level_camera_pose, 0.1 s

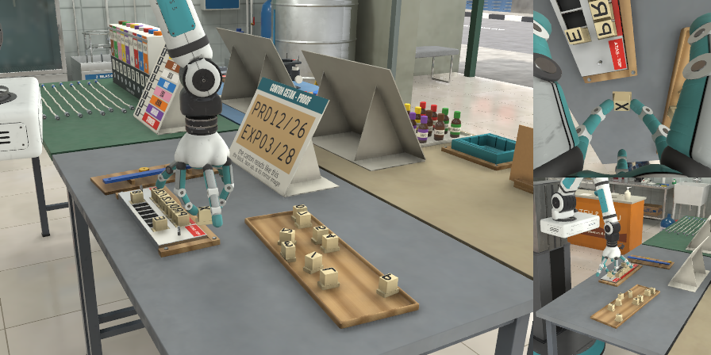R -122 432 1045, -1 100 0, 81 1 -59, 155, tips 0 -119 127, 112 -36 129, 13 16 148, -69 95 130, -20 -7 148. Base. Camera 530, 0 34 94, 100 0 0
R470608511499600500581501441155t500500500i500500500m500500500r500500500l500500500 B500500500

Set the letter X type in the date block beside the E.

R458608521498600501585502447154m499499499r500500501l502501499
